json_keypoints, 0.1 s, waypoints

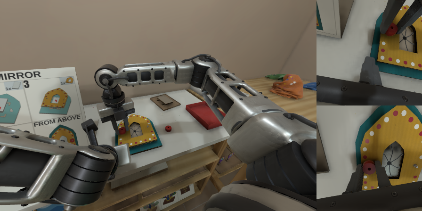R 442 -120 45, 0 0 -100, -7 -100 0, 26. L 372 -62 23, 64 -21 -74, -31 -95 0, 0. Base. Head -37 32. Camera 112 -53 343, 68 -51 -53, -60 -80 0
{"right": {"points": [442.0, -119.2, 164.7, 443.5, -96.4, 44.6, 440.2, -142.7, 44.8]}, "left": {"points": [295.0, -36.8, 112.1, 368.5, -71.4, 23.2, 374.6, -52.3, 23.2]}, "base": [0.0, 0.0, 0.000], "head": [-0.637, 0.553]}

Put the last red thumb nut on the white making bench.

{"right": {"points": [441.9, -119.4, 165.1, 439.7, -109.7, 45.1, 443.9, -129.4, 45.1]}, "left": {"points": [295.4, -36.4, 110.3, 368.4, -70.1, 20.6, 374.4, -51.0, 20.6]}, "base": [0.6, 0.1, 0.000], "head": [-0.624, 0.552]}
